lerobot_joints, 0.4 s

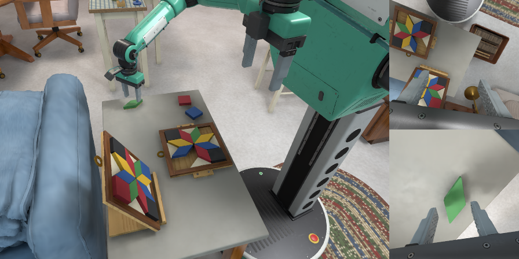R joints 62 72 -85 97 -102 69 -9, 527 -494 53, -1 -1 -100, 58 -82 1, 53. L joints 117 33 -82 123 -59 95 -86, 391 78 464, 0 -1 -100, 0 100 -1, 79. Torso joints 658. Camera 712 411 724, -35 -63 -69, -90 44 5
{"right_j1.pos": 62.0, "right_j2.pos": 72.3, "right_j3.pos": -85.4, "right_j4.pos": 96.8, "right_j5.pos": -102.5, "right_j6.pos": 69.0, "right_j7.pos": -8.8, "right_grip.pos": 48, "left_j1.pos": 116.9, "left_j2.pos": 32.6, "left_j3.pos": -81.5, "left_j4.pos": 123.4, "left_j5.pos": -59.3, "left_j6.pos": 95.3, "left_j7.pos": -85.9, "left_grip.pos": 72, "t1.pos": 657.6}

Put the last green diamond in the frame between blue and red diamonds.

{"right_j1.pos": 61.5, "right_j2.pos": 71.9, "right_j3.pos": -85.6, "right_j4.pos": 96.2, "right_j5.pos": -102.8, "right_j6.pos": 68.3, "right_j7.pos": -8.8, "right_grip.pos": 48, "left_j1.pos": 116.9, "left_j2.pos": 32.6, "left_j3.pos": -81.5, "left_j4.pos": 123.3, "left_j5.pos": -59.3, "left_j6.pos": 95.3, "left_j7.pos": -85.9, "left_grip.pos": 72, "t1.pos": 657.6}
